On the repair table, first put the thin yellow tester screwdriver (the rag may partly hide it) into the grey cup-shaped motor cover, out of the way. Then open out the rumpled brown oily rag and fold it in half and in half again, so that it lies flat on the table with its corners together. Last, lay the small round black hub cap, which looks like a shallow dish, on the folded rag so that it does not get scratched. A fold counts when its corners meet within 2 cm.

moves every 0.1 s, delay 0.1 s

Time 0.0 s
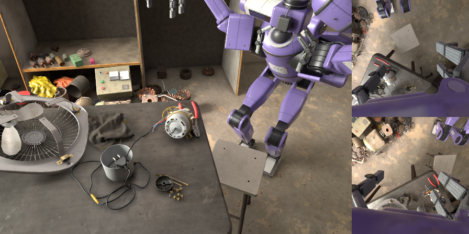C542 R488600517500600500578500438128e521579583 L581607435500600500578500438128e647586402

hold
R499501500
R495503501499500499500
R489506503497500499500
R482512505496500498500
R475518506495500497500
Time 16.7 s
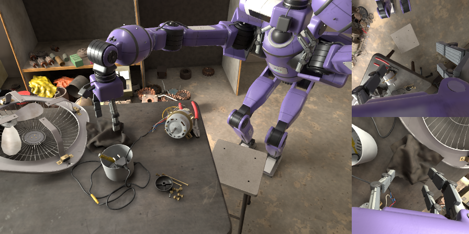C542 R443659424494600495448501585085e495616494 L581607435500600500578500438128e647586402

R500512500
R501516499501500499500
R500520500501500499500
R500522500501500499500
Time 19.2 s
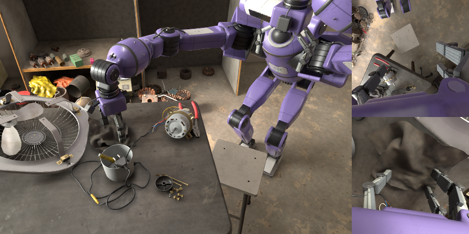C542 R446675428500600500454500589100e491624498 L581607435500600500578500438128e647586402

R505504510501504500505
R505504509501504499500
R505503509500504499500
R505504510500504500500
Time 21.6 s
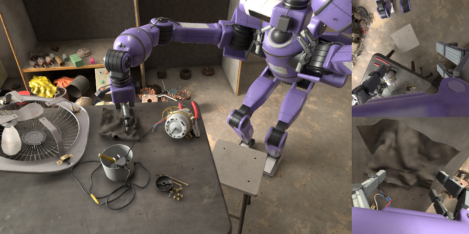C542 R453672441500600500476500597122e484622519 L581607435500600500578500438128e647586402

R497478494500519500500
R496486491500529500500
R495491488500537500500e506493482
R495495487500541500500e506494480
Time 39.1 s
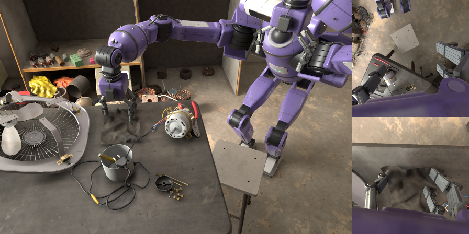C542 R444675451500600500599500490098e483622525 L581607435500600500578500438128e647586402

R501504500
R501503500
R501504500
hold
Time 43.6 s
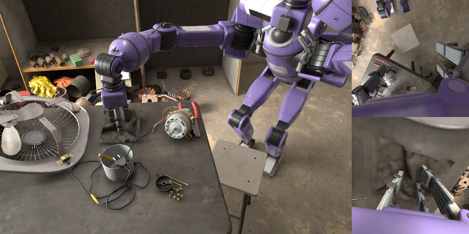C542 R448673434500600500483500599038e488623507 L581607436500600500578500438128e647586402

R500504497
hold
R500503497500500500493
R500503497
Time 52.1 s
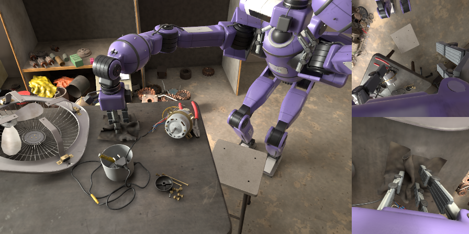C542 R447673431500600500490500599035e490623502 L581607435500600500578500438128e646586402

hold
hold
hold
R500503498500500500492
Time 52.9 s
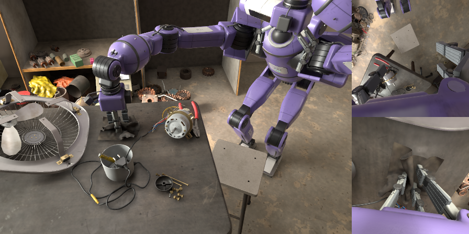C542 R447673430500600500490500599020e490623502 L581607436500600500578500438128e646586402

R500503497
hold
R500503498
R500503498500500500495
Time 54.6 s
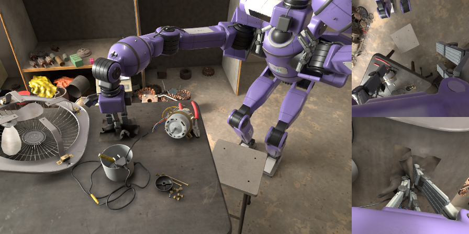C542 R447674428500600500490500600003e491623499 L581607436500600500578500438128e646586402

R499493503497499500500
R498484508495500499500
R498476512494500499500
R498472513491499499500
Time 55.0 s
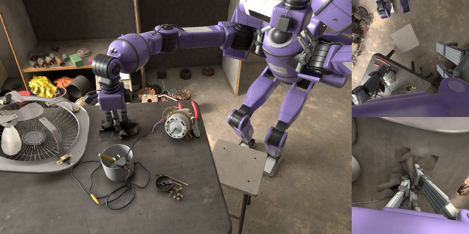C542 R447671430500600497490503599003e489622503 L581607435500600500578500438128e646586402

R498472512488499499500e490490537
R498476508484499498500
R499481503480499497500
R500485499476500496500
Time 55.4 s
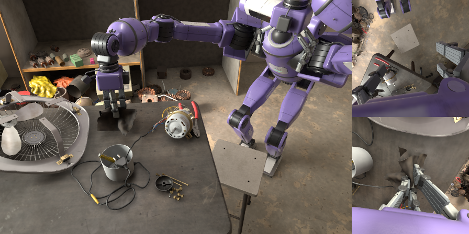C542 R446659434502598479488521597003e485618519 L581607435500600500578500438128e646586402

R500487496473500496500
R500490496472500496500
R501494496472500496500
R501499497472500496500
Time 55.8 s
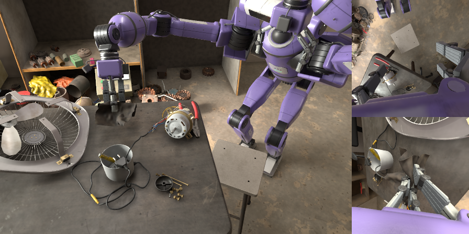C542 R446653433506583444490556582003e482623539 L581607435500600500578500438128e646586402

R500504497472499496500
R499506498474499497500e504507532
R499507498477500497500e504507523
R499506499483501497500e503511515
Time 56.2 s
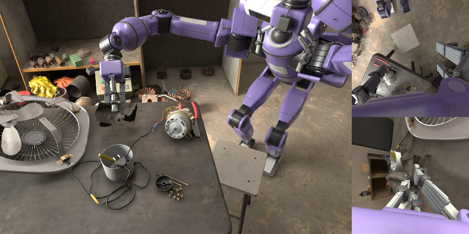C542 R446654432510554417493584554003e483627555 L581607435500600500578500438128e647586402

R499506500489501498500
hold
R500501499
hold
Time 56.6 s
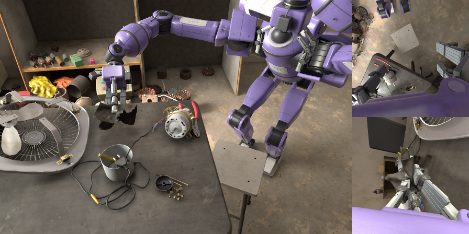C542 R446656432511538408496592538003e484630560 L581607435500600500578500438128e647586402

hold
hold
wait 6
R500504501
R499508503
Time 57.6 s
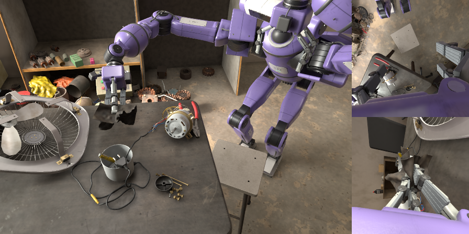C542 R446656432511538408496593538003e484630560 L581607435500600500578500438128e647586402

R499513506e501507505
R498516511502500501500e501509507
R498518518505500501500e503504511
R498516522508500501500e503498512
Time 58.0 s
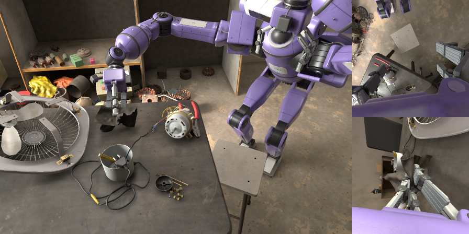C542 R446662435510540409495592540003e484633562 L581607435500600500578500438128e646587402

R498515524512499501500 Le501498501
R498516522517499501500
R497508517520500503500
R500512511524500503500
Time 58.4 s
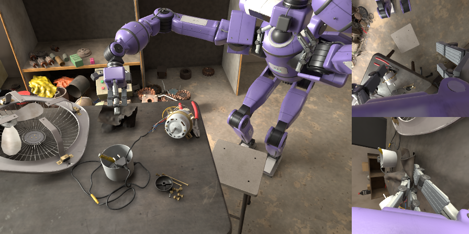C542 R445668445510558419493582557003e486629565 L581607436500600500578500438128e647586402

R498508504525500503500
R499505502526500503500
R500502501524500503500
R500502500521501503500
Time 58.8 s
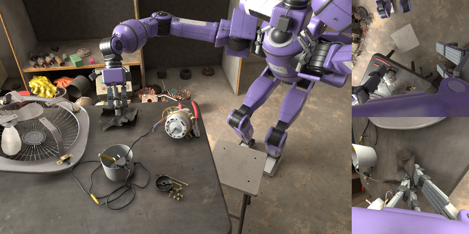C542 R444671448507583445490555583003e483630555 L581607435500600500578500438128e647586402

R500502499515501502500
R501500499509500501500
R501496499502499500500
R501490497495500500500
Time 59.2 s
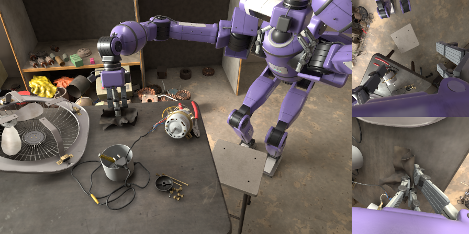C542 R444671447505592462490539592003e482630544 L581607435500600500578500438128e647586402

R500480495488501498500
R501472493483502496500
R501469490482509491500
R502471487484516485500
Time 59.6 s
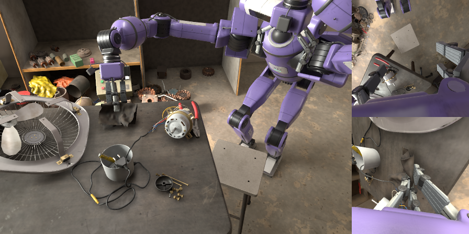C542 R444662445507583445495556583003e482629548 L581607435500600500578500438128e647586402

R502474485489524477500
R502478485492529470500
R502482485495532466500
R501485486496533465500
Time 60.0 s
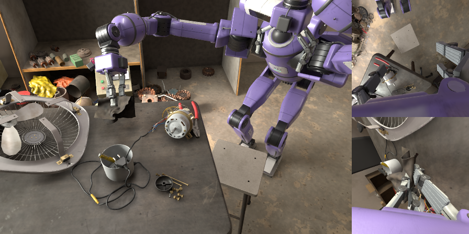C542 R445651439511570429546560566003e483629551 L581607435500600500578500438128e647586402

R501487487497532463500
R501491489498531462500e501497502
R501494491498529461500e501496504
R501496493498528460500
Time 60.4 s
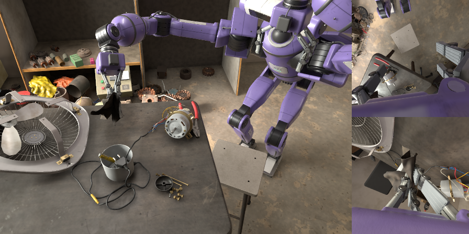C542 R446646433512561421593520529003e483629551 L581607435500600500578500438128e647586402

R501498494498528459500
R501498494498527459500
R501500494498525458500
R500503493498523457500
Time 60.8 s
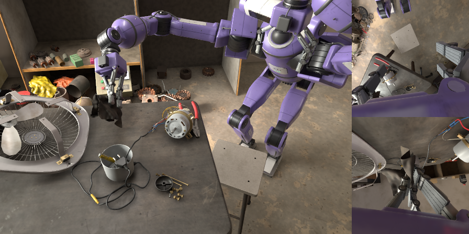C542 R446645430512550415591461490003e483628553 L581607435500600500578500438128e647586402

R501505492497521456500
R501505493496520456500e501501505
R501504494497518459500
R500504495497516464500e500507504
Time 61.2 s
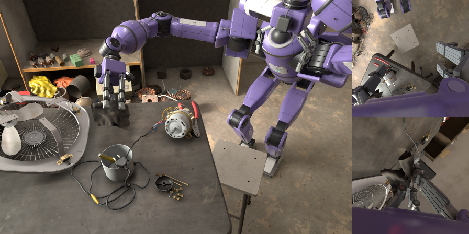C542 R447647427513538408541414470003e483630555 L581607435500600500578500438128e647586402

R501505496498512474500e500512505
R500503497499507483500
R500499499499503492500
R500499500
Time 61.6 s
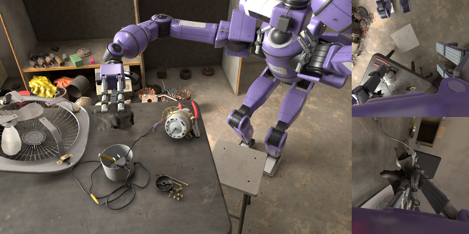C542 R447648425511531406504405469003e483633556 L581607435500600500578500438128e647586402

hold
hold
hold
hold
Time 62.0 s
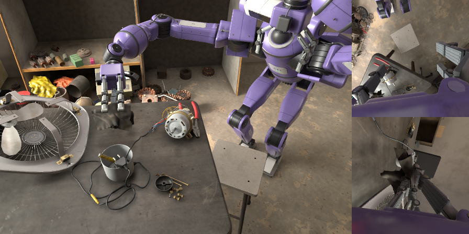C542 R447648426511531406503405469003e483633556 L581607435500600500578500438128e647586402

hold
hold
hold
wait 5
R500502498499499503500
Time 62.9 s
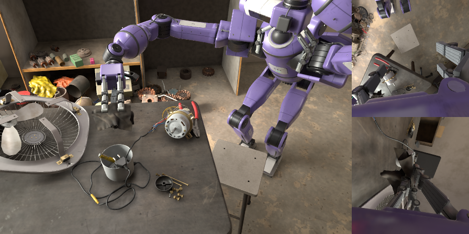C542 R447648426511531406504405469003e483633556 L581607435500600500578500438128e647586402

R500504496499498507500e499510497
R500508493498496512500e499515495
R501511491497495517500
R501512493497494519500
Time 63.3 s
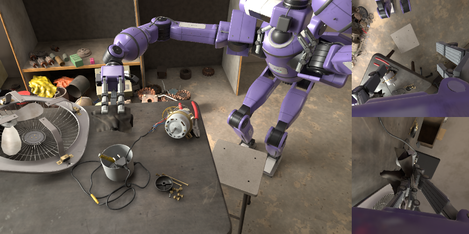C542 R447650424511530405515405471003e483636555 L581607435500600500578500438128e647586402

R500513497497494517500e500518497
R499513505498496512500e501516504
R499514513500499506500e502510511
R499511520501500501500e503505516
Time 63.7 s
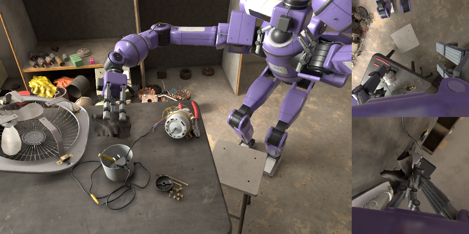C542 R447656423511529405539411477003e483643554 L581607435500600500578500438128e647586402

R499510523503501497500e504502518
R498511524505502494500e504497518
R499512523506503492500e504491517
R500513522507504490500e503487514
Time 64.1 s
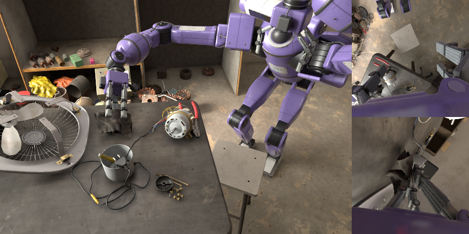C542 R446661432511533406536411473003e484644562 L581607435500600500578500438128e647586402

R500513522508505489500e504488514
R501514520509505489500e504490512
R501514517509505489500
R501514514508504490500
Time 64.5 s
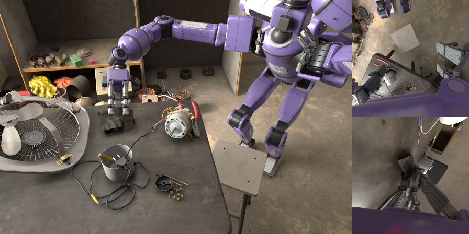C542 R446666442510542410520410460003e486638568 L581607435500600500578500438128e647586402

R501512511507504493500
R500509507505503496500
R500505504504501497500
hold
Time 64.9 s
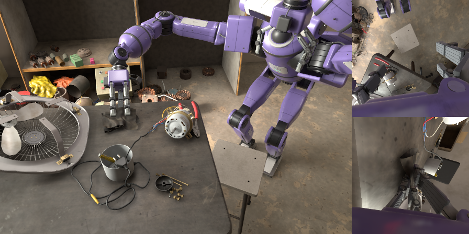C542 R447671447510550414507413451003e487635570 L581607435500600500578500438128e647586402

R500501501
hold
hold
R500499500500500500525
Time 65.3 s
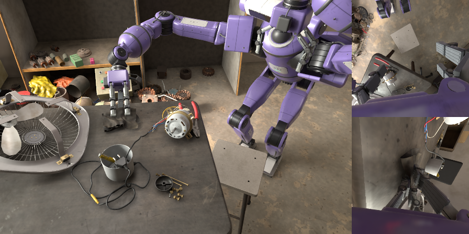C542 R447672447510551415506414449003e487635570 L581607435500600500578500438128e647586402

R500498500501500500500
R500497500503500501500
R500497500504500501500
R500496500504500500500
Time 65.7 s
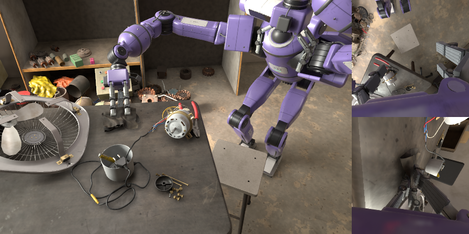C542 R447671447510554416507416446005e487634569 L581607435500600500578500438128e647586402

R500497500504500500500
R500497500503500501500
R500498501502500501500
R499499504
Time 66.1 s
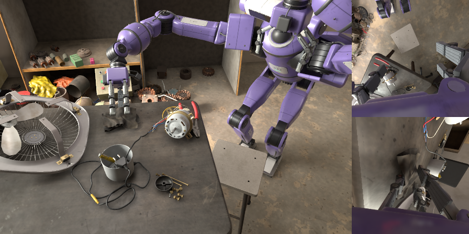C542 R447670447510558419507419442028e486633568 L581607435500600500578500438128e647586402

R499500508501500500500
R498500514502500500500
R498498519503500500500
R497498523504500501500
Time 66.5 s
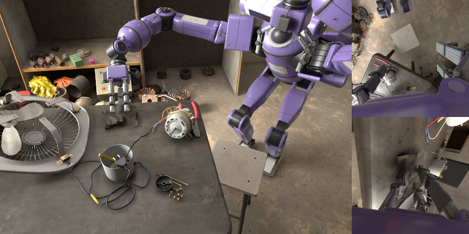C542 R446670452509560421507420440028e487630570 L581607435500600500578500438128e647586402

R497496524506498502500
R499493519510493505500
R499489512514489509500
R500487504518485512500
